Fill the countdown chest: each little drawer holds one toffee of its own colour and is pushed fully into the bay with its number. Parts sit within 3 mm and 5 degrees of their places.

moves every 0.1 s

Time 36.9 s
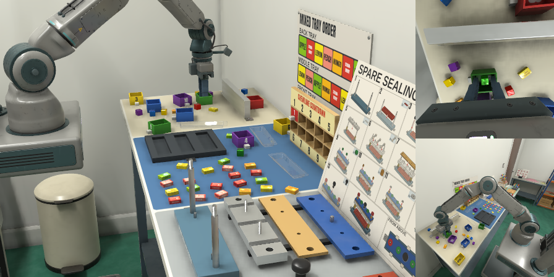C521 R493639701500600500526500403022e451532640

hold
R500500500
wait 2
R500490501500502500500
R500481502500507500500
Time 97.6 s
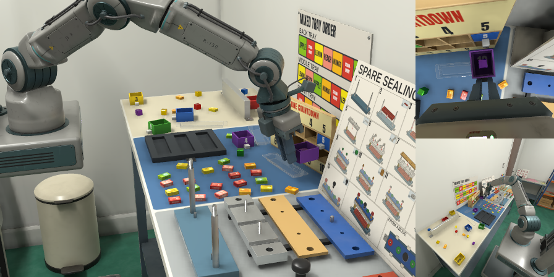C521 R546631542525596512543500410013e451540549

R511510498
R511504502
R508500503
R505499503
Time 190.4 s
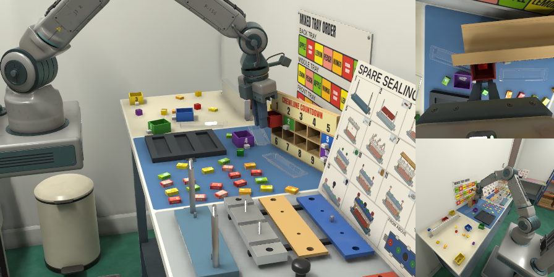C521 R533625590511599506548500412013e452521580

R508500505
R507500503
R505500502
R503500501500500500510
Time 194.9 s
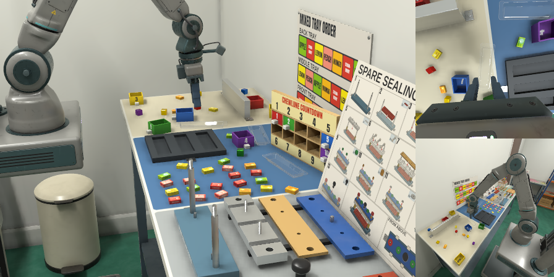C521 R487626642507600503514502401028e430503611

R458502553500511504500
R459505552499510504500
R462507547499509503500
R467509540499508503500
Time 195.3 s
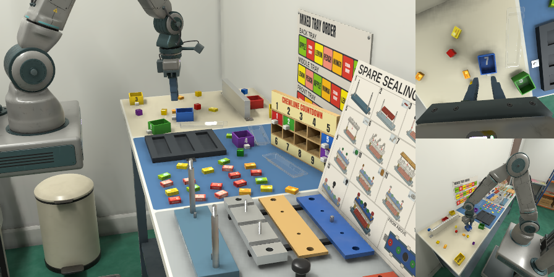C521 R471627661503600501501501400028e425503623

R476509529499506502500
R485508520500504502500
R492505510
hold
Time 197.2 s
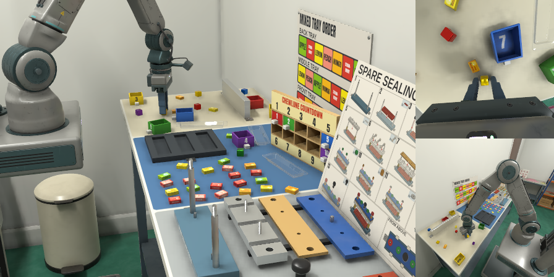C521 R461641671500600500490500400028e429509634

R500500500
hold
hold
R500500500500500500495
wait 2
R500487500
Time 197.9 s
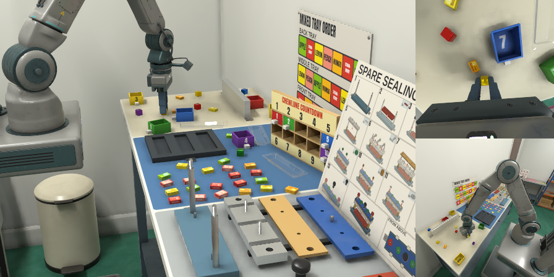C521 R461641671500600500490500400017e429509634

R499475502
R493466510500498500500
R485466521500495500500
R476471534500492500500e481491500
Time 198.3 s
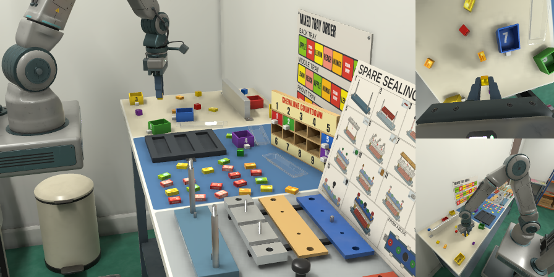C521 R458629675500600500493500400017e422504631

R470479543500490500500e486497508
R466491548499489500500
R465499550500489500500
R468506545500490500500
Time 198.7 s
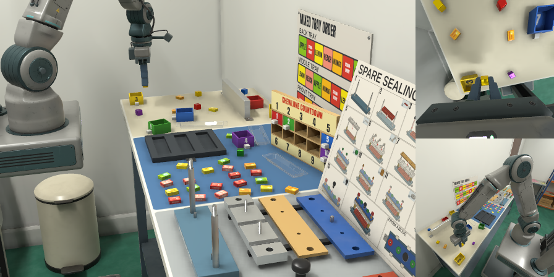C521 R443624696500600500510500400017e417504637

R473508537500491500500
R481508526501493500500
R487507518501496500500
R494504509
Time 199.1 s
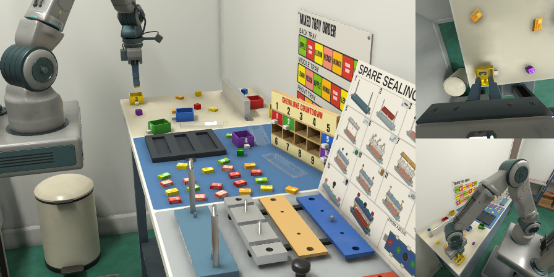C521 R435627706500600500518500402017e416508645

R498501503500499500500
hold
hold
hold
hold
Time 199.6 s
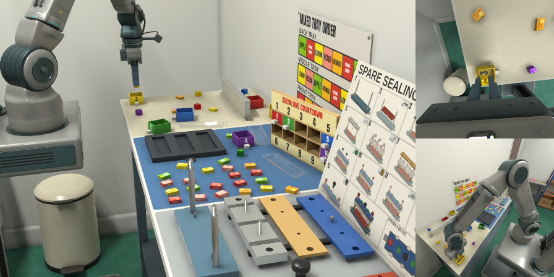C521 R435627707500600500519500402017e416508645

hold
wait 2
R498509498
R497519497
R497526497
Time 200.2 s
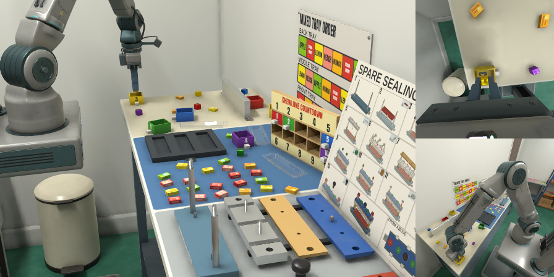C521 R434631706500600500519500402017e417510647

R499526499
R500521500
R500514500
hold
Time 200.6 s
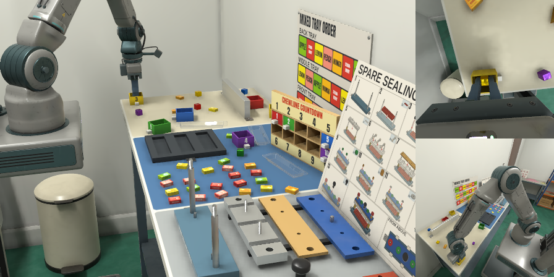C521 R434640706500600500519500402017e419514651

R500501499500499500510
R500501500500499500505
R500501500500500500500
hold
hold
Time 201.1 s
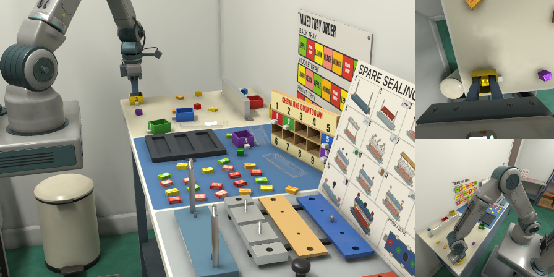C521 R434641706500600500519500402022e419514652

hold
R500489499500498500500
R500480498501493500500
R501480496502484500500
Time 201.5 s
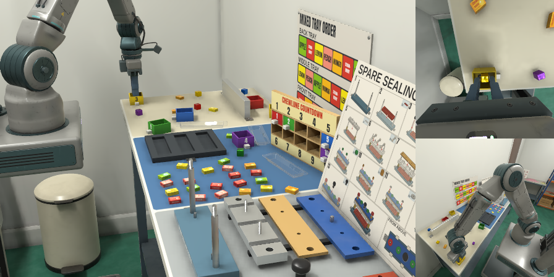C521 R434635705500600501526501403022e418512649

R501489493503475500500
R502495492504468500500
R502497490505465500513
R502497490505464499500
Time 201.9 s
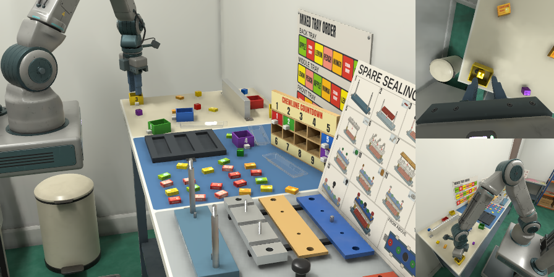C521 R435633702499600507566506425035e422509642

R502498490505464498511
R501498491505464497500
R501498490505464497507
R501498491506464496500
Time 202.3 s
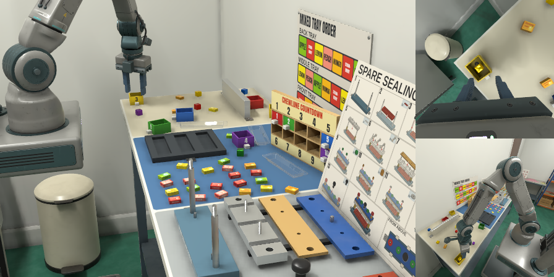C521 R435632698498599513595507468049e427508634

R502499491506465496505
R501499491505469496500e515501480
R501499492504474496500
R501499495503480497500
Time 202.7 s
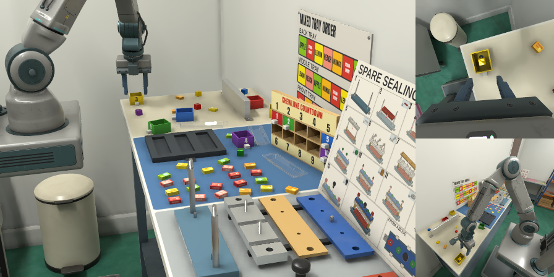C521 R436632694496598519599502510054e433508626

R500499497502486498500
R500500498501493499500
R500500499501498499503
hold
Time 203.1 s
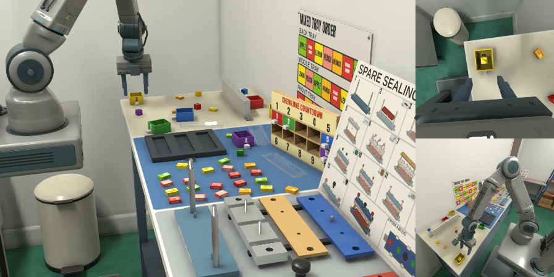C521 R436632694496598521598500520057e434508624

hold
hold
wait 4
R501513502500500500468
R501526505
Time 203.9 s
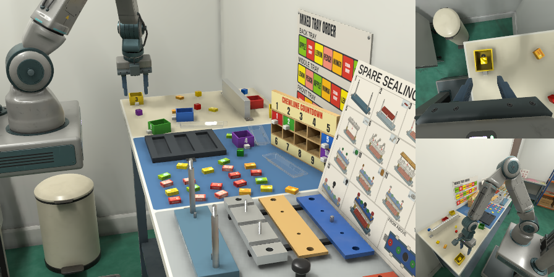C521 R436632694496598521598500519056e435509625

R500528506
R500520504
R499510501500500500500
R500504500
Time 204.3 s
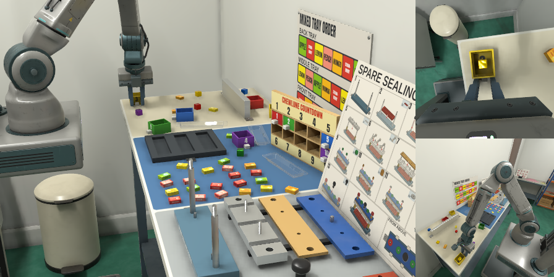C521 R436642696496598520598500519025e437513632

hold
R500500500500500500495
hold
hold
hold
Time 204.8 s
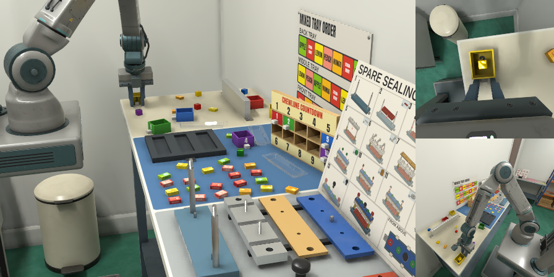C521 R436643696496598520598500519023e437514633

hold
hold
R500500499500500500496
hold
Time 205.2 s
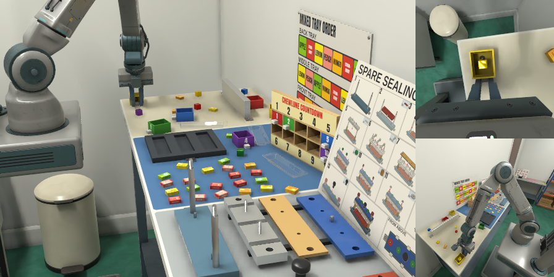C521 R436643696496598520598500519016e437514633

R500500500500500500497
hold
R500499500500500500493
hold
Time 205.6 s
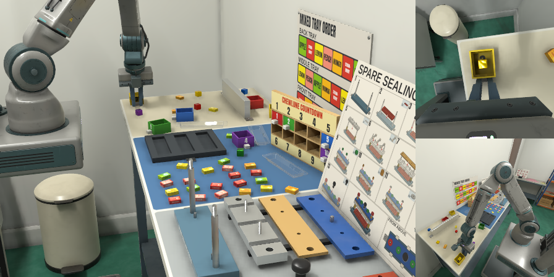C521 R436642696496598520598500519013e437514632

hold
hold
R500495500
R500488500
R500481499
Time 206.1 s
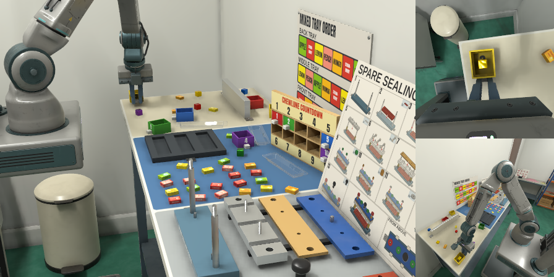C521 R436639696496598520598500519013e437513631

R502477496
R508475488500503500500
R516475478500506500500
R526479464500510500500
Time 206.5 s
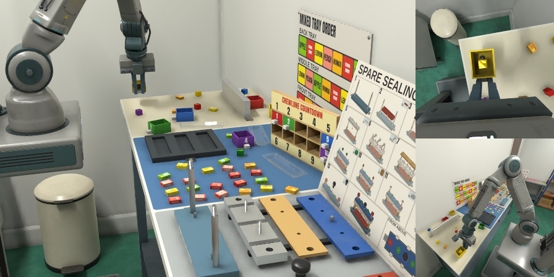C521 R441629690497598521599500514013e434507621

R534484453500512501500
R538490445500514501500
R540495443500515500500
R540498443500515500500
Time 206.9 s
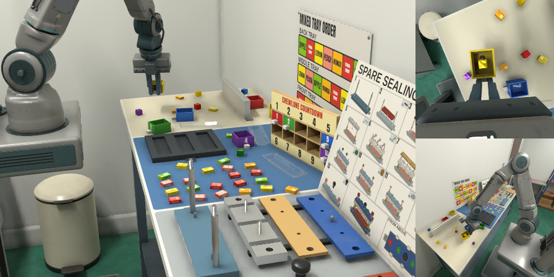C521 R457625668501598521600500493013e431503604

R540498442500515500500
R540498442500516500500
R540499442499516500500e498501468
R540499443499515500500
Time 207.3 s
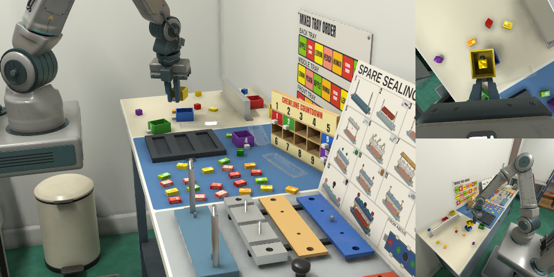C521 R474625644505598520596501472013e431502590

R540499442500515500500
R540498442500515499500
R540498442499516499500
R539499444499515500500
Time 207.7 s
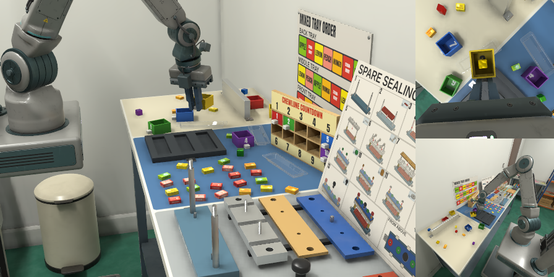C521 R491624621510598518587501451013e431505579

R538499445500514500500
R536499448500514500500
R534499451500513499500
R531499455499512499500
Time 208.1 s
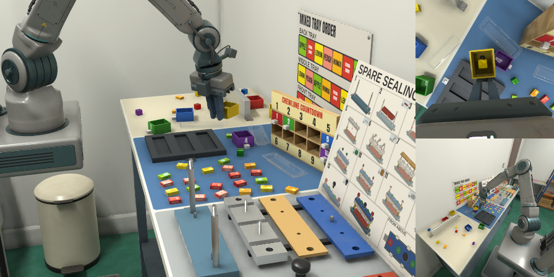C521 R506624600513598517577501436013e434509570

R530499457499512500500
R529499459500511500500
R528499460500511500500e509514483
R527499461500510499500
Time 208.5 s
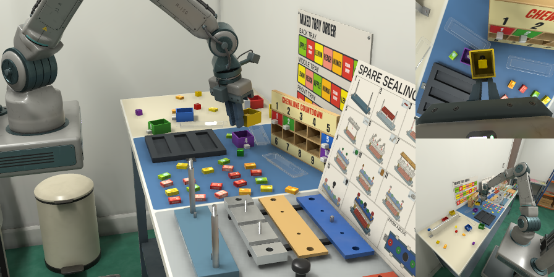C521 R518623584515598514565501424013e438514564

R525499462500510499500
R525499465500509500500
R524499466499509500500
R523500469499509500500
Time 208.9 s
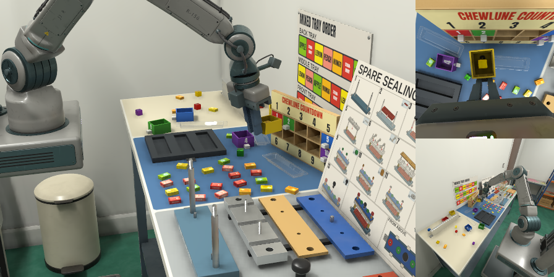C521 R529623569517598512555501416013e442520560

R522500473500508499500
R522502483500505499500
R519504492500503500500
R515504500500502500500
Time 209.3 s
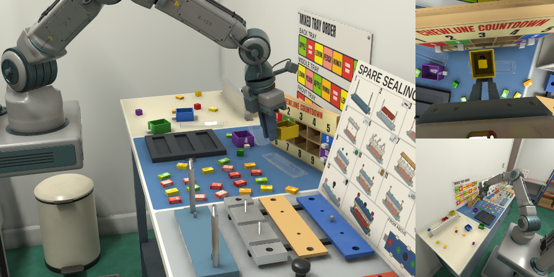C521 R536624563518598511549501413013e447527558

R511503502
hold
R502501501
hold
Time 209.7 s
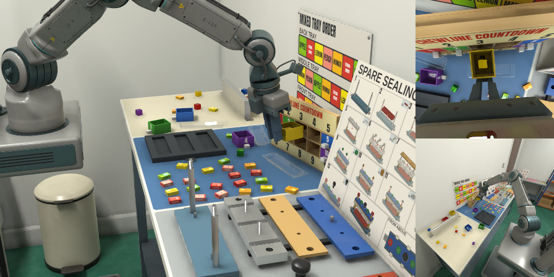C521 R539625564518598511548501412013e449529559

hold
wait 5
R502500500
R503500501500501500500
R505501503
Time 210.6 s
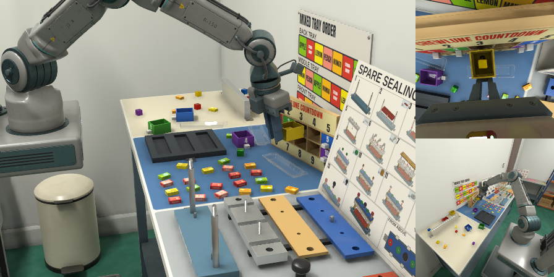C521 R540625564518598511548501412013e450529559

R505500504
R506500504
R505500502
R504500502
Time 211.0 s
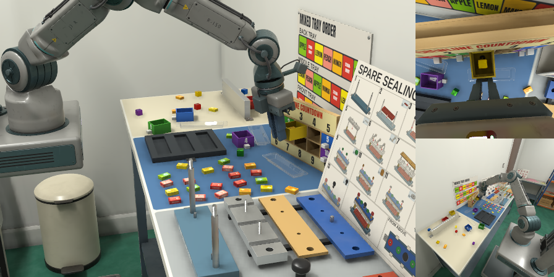C521 R542625566518598511548501412013e452530560

hold
R500499500
hold
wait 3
R504500502
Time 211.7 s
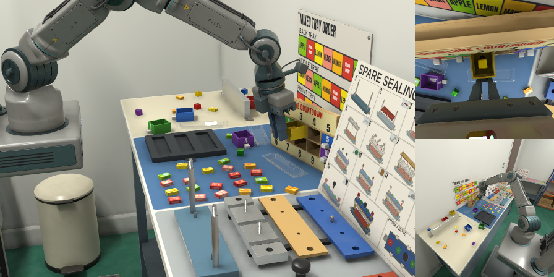C521 R543625566518598511548501412013e452530560

R508500505
R511500506500500499500
R510501506
R508500504
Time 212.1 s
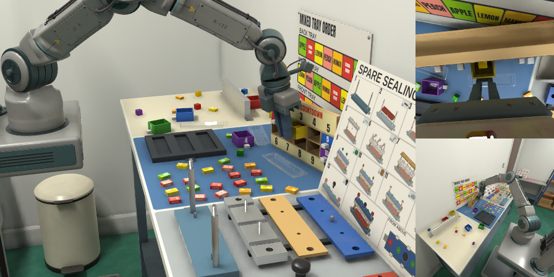C521 R547625568519598511548500412013e454533562

R507500504
R505499503
R503500502500500500510
R501500500500500500509
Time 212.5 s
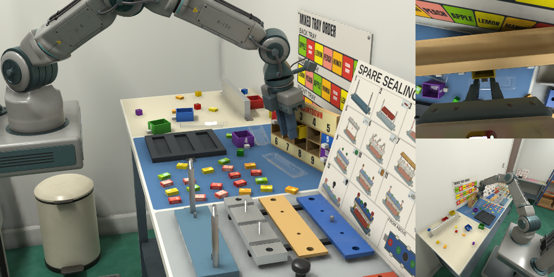C521 R548625569519598511548500412023e456534563

hold
hold
R500500500
R502500501
R504500502499499501500
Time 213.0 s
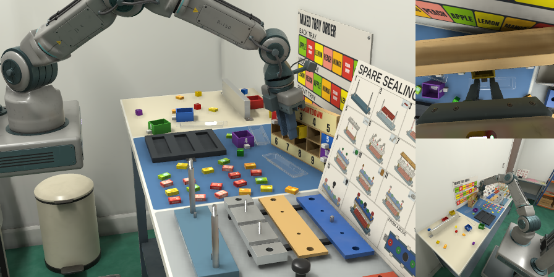C521 R548625569519598511548500412022e456534563

R505500503
R505500503
R504499502
R504500502
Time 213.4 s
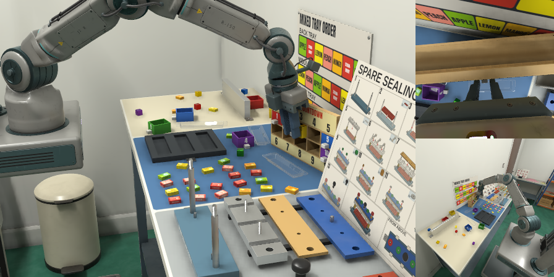C521 R551625570518598510548500413022e458536564

R504500502
R504500502
R504500502
R504500503
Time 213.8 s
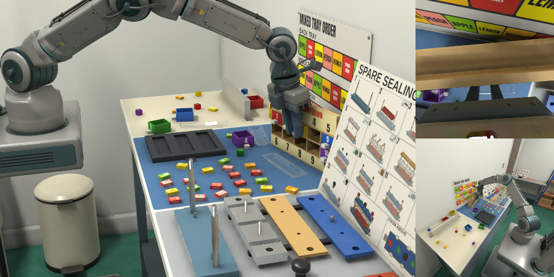C521 R552625571518598510548500412022e459537565

R504500503
R503500502
hold
R501500500
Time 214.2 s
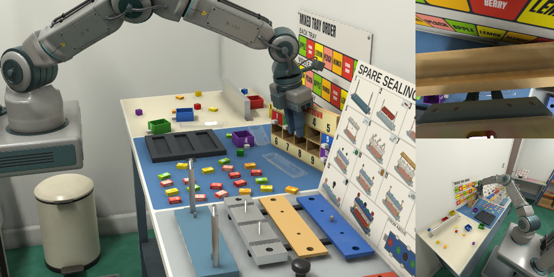C521 R554625572518598510548500412022e460538566

hold
hold
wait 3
R493500497
R486500493
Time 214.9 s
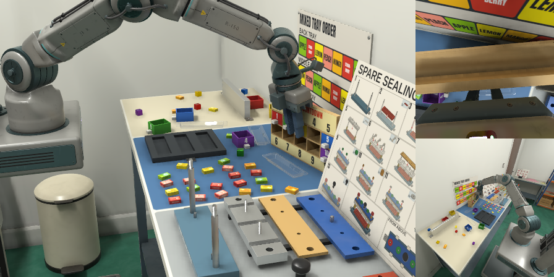C521 R552625571518598510548500412022e459538565

R478499489
R473499491
R469499504
R466500521499499501500e481474504
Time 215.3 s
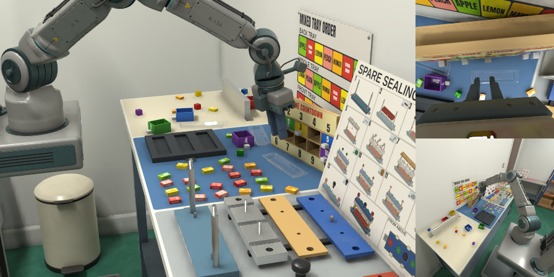C521 R541625570518598510548500413022e452529562

R462500537499499502500
R458500546499499503503
R455500549499499503500
R454500550499499503500
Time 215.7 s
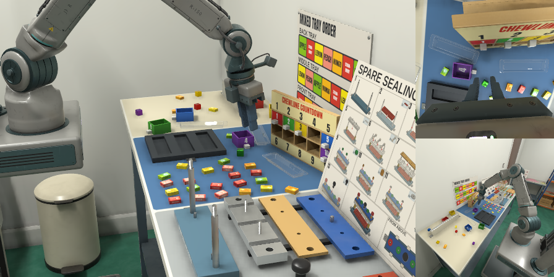C521 R525625586515598508550500413025e445517570

R455500549499499503500
R455500549499499503500
R455500550499499503500
R454500549499499503500
